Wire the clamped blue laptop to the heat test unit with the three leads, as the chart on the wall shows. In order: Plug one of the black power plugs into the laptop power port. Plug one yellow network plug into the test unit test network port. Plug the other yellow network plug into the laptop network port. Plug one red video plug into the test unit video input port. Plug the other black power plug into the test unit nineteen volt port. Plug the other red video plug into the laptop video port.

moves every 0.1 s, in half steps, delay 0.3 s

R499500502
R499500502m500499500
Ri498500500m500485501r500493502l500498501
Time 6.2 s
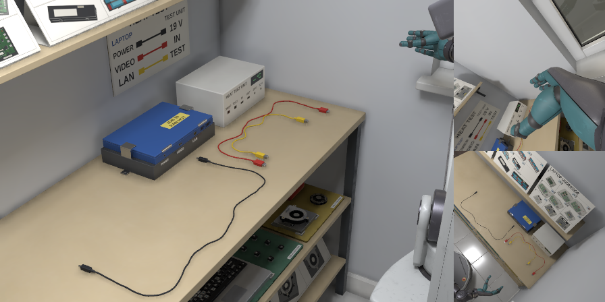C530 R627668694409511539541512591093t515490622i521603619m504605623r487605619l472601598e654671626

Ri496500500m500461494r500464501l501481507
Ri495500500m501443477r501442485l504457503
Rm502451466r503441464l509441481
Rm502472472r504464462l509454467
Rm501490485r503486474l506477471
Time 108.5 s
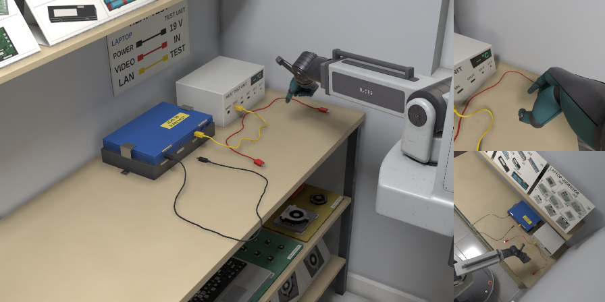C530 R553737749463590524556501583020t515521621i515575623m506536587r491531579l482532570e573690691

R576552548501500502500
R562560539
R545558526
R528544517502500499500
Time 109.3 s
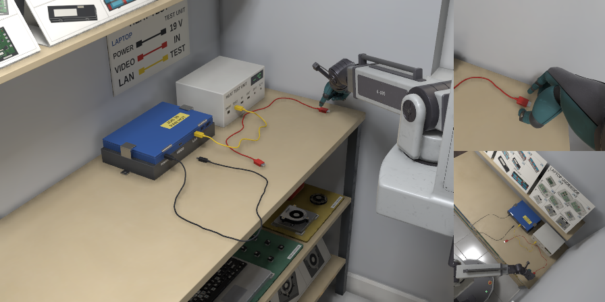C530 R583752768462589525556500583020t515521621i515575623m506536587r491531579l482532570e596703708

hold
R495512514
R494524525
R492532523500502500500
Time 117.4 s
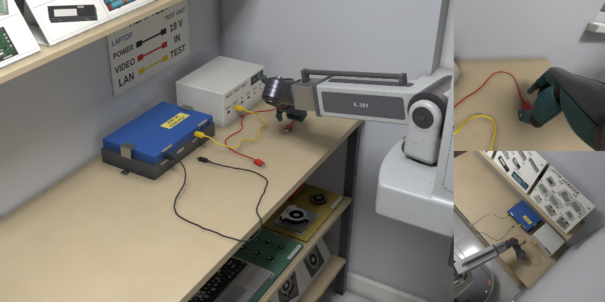C530 R547753741479587544589499545021t515520622i515575623m506536587r492532578l482532570e550705687

R504498515496444495500
R504498515496444495500
R504500515496444495500
R505500514498446497500
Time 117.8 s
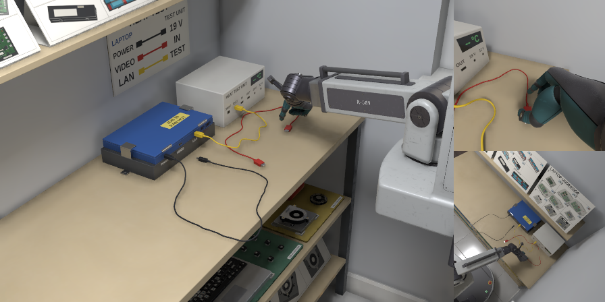C530 R547752743466589529564500577021t515520622i515575623m506536587r492532578l482532570e563703686

R506502511499446498500
R506502511500444500500
R506502511498444501500
R507504510500446503500
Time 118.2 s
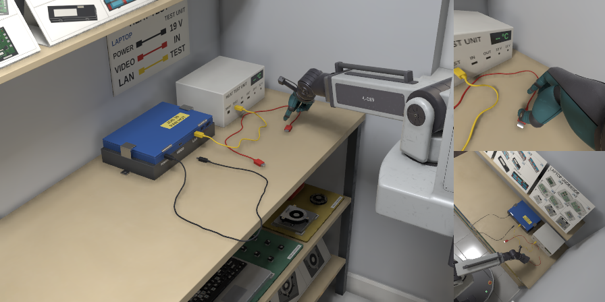C530 R548752745460591511527500596021t515520622i515575623m506536587r492532578l482532570e575702691

R506504508499446506500
R508504507498446507500
R506504505496444508500
R504504505494444512500
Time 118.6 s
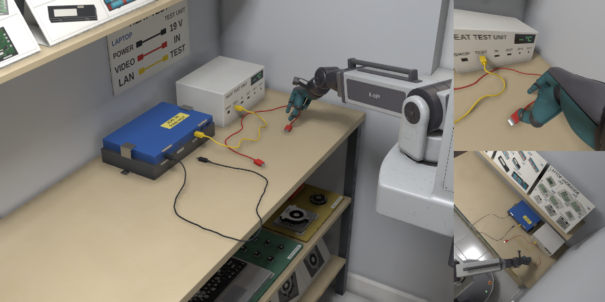C530 R550753746458591495486500599021t515520622i515575623m506536587r492532578l482532570e586702699

R504504505492446513500
R505504506490446513500
R505504506487446512500
R504504505487450512500
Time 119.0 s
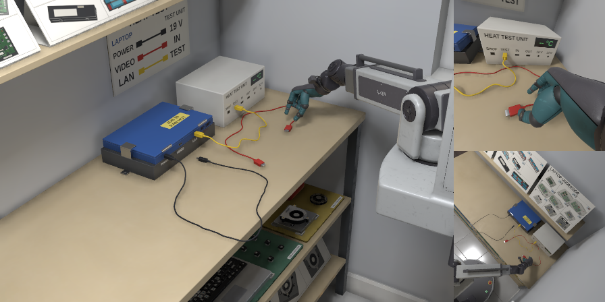C530 R551753746459588475448500585021t515520622i515575623m506536587r492532578l482532570e595704712

R504504505487452510500
R502504506486458508500
R501504504486466505500
R500502503490476503500
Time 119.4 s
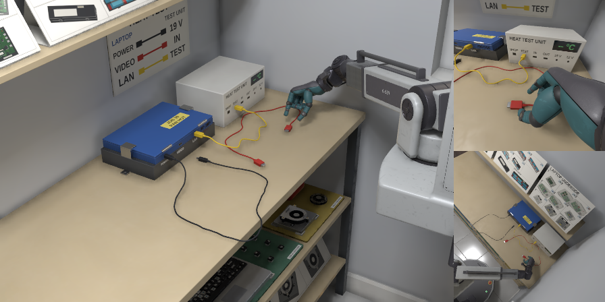C530 R553754746465582454420499560021t515520622i515575623m506536587r492532578l482532570e600708729

hold
R498500501
R498500501500500500500
hold
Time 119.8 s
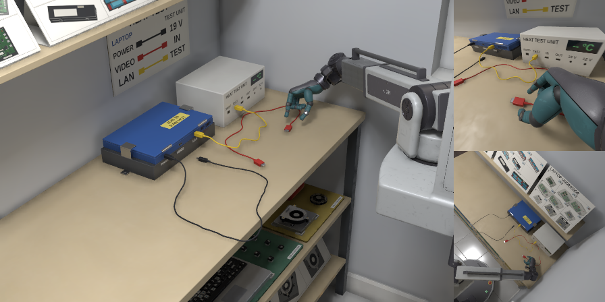C530 R553754746474577441409500541021t515520622i515575623m506536587r492532578l482532570e598712743

hold
R490506493500498500500
R477514482500496500500
R473524478500496500500
R478530481500496500500
R486530488
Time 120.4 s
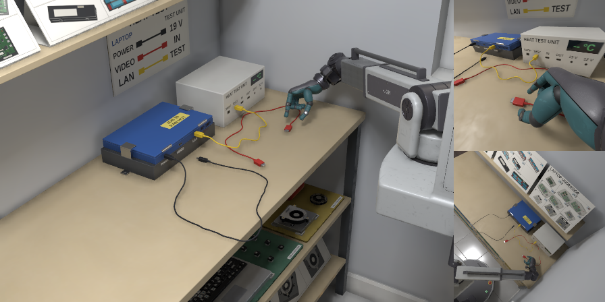C530 R553755746474577441408500540021t515520622i515575623m506536587r492532578l482532570e597712743

R491526494
R496518498
Rt499500500
hold
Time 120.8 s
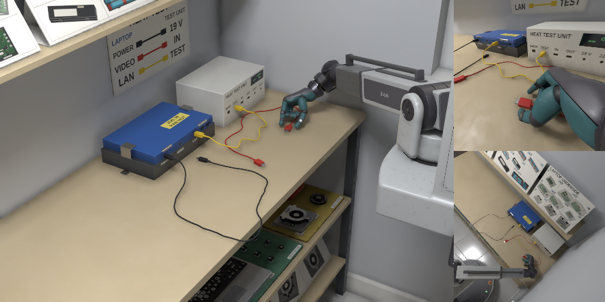C530 R548760742475576440407499538021t515520622i515575623m506536587r492532578l482532570e593717741

Rt496499500
Ri499500499
Rt495499500
hold
Rt496501500i500497500
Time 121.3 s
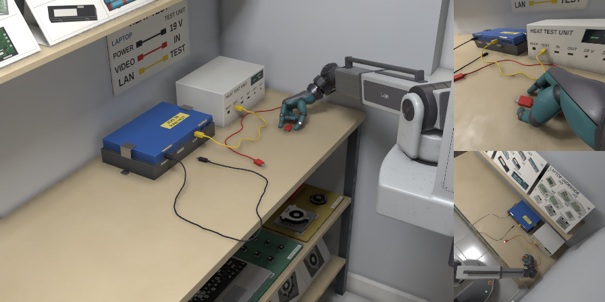C530 R548762742475576440407500538020t518521622i515575623m506536587r492532578l482532570e593719741

R500502500t497505500i500494500
R500500500t497508500i500490500
Rt498504500i500496500
Rt498504500i500498500
